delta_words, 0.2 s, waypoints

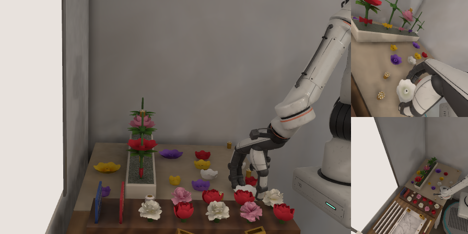R 237 525 1300, 0 100 0, -47 0 88, 78, tips 21 15 177, 34 115 178, 9 114 178, -14 57 94, -30 55 84. Base. Camera 553, 1 24 97, 100 -5 0

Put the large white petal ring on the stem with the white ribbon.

R up 4 near 1 close 14t501503500i499499500m500500499r499501497l501501498 B500500500
